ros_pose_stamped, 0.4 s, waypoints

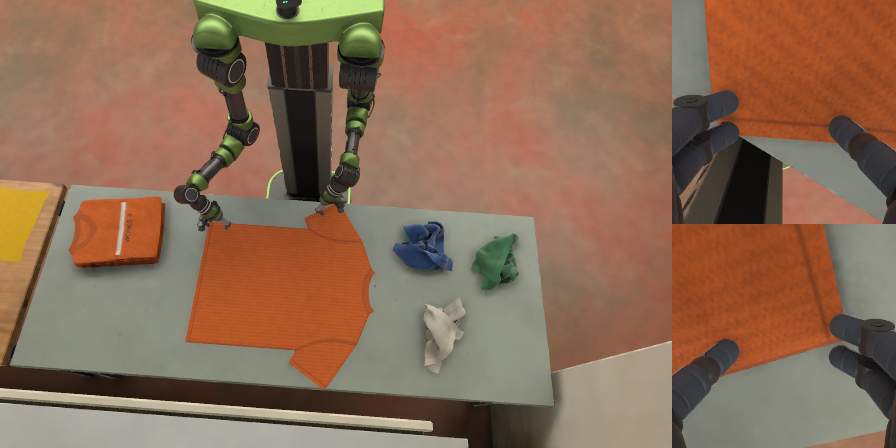R 392 -313 836, 0 0 -100, -25 -97 0, 60, tips 0 -39 146, 12 38 146, -12 38 146. L 290 144 835, 1 0 -100, 53 -85 0, 60, tips 0 39 145, 12 -38 146, -12 -38 146. Base. Camera 1137 192 2599, -40 -1 -91, -6 100 2
right_pose: {position: {x: 0.3922, y: -0.3132, z: 0.8362}, orientation: {x: 0.992, y: -0.128, z: 0.001, w: 0.001}}
right_gripper: {position: 0.0598}
right_thumb: {thumb_x: 0.0000, thumb_y: -0.0391, thumb_z: 0.1457}
right_index: {index_x: 0.0115, index_y: 0.0377, index_z: 0.1464}
right_middle: {middle_x: -0.0115, middle_y: 0.0377, middle_z: 0.1464}
left_pose: {position: {x: 0.2897, y: 0.1445, z: 0.8348}, orientation: {x: 0.961, y: 0.277, z: 0.003, w: 0.000}}
left_gripper: {position: 0.0595}
left_thumb: {thumb_x: 0.0000, thumb_y: 0.0390, thumb_z: 0.1452}
left_index: {index_x: 0.0115, index_y: -0.0376, index_z: 0.1464}
left_middle: {middle_x: -0.0115, middle_y: -0.0376, middle_z: 0.1464}
base: {forward: 0.0000, left: 0.0000, turn_left: 0.000}

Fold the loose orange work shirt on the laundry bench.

right_pose: {position: {x: 0.3932, y: -0.3100, z: 0.8191}, orientation: {x: 0.992, y: -0.128, z: 0.001, w: 0.001}}
right_gripper: {position: 0.0603}
right_thumb: {thumb_x: 0.0000, thumb_y: -0.0391, thumb_z: 0.1454}
right_index: {index_x: 0.0115, index_y: 0.0381, index_z: 0.1464}
right_middle: {middle_x: -0.0115, middle_y: 0.0381, middle_z: 0.1464}
left_pose: {position: {x: 0.2886, y: 0.1441, z: 0.8175}, orientation: {x: 0.961, y: 0.277, z: 0.004, w: 0.001}}
left_gripper: {position: 0.0604}
left_thumb: {thumb_x: 0.0000, thumb_y: 0.0393, thumb_z: 0.1452}
left_index: {index_x: 0.0115, index_y: -0.0381, index_z: 0.1463}
left_middle: {middle_x: -0.0115, middle_y: -0.0381, middle_z: 0.1463}
